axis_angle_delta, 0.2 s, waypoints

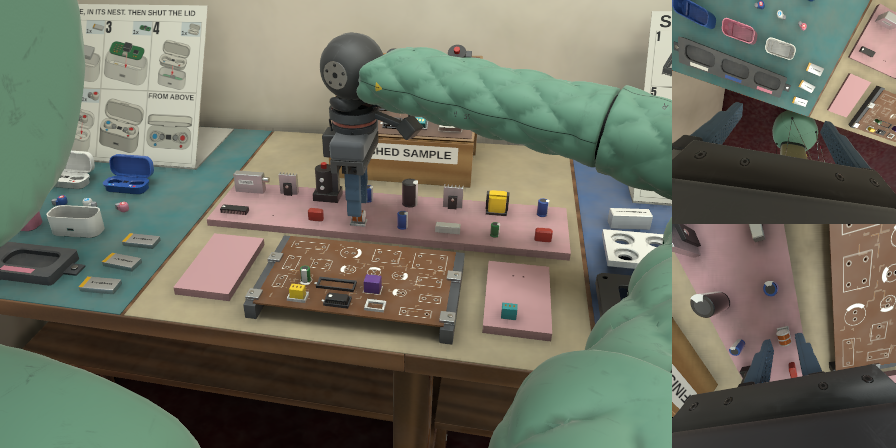R 796 -122 872, 0 0 -100, -99 13 0, 32. L 679 294 1086, 0 0 -100, 0 -100 0, 110. Camera -57 -213 1350, 85 12 -52, 12 -99 -4

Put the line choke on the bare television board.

right position: 0.1 0.0 -1.7; rotation: -0.73 0.67 0.12 0.1
left position: 0.0 0.0 0.0; rotation: 0.71 -0.69 -0.15 0.1
